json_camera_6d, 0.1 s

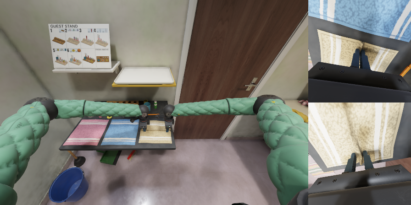R 106 222 846, 0 79 61, -1 -61 79, 22. L -78 223 844, 0 79 62, -1 -62 79, 4. Base. Head -9 37. Camera 709, 0 -79 -61
{"right": {"position": [0.106, 0.222, 0.846], "rotation": [-1.000, 0.005, -0.010, -0.011, -0.611, 0.791], "gripper": 0.022}, "left": {"position": [-0.078, 0.223, 0.844], "rotation": [-1.000, 0.003, -0.006, -0.006, -0.617, 0.787], "gripper": 0.004}, "base": [0.000, 0.000, 0.000], "head": [-0.149, 0.650]}

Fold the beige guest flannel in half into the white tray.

{"right": {"position": [0.107, 0.221, 0.851], "rotation": [-1.000, 0.010, -0.005, -0.010, -0.611, 0.791], "gripper": 0.030}, "left": {"position": [-0.078, 0.224, 0.844], "rotation": [-1.000, 0.003, -0.006, -0.007, -0.616, 0.788], "gripper": 0.000}, "base": [0.000, 0.000, 0.000], "head": [-0.149, 0.650]}
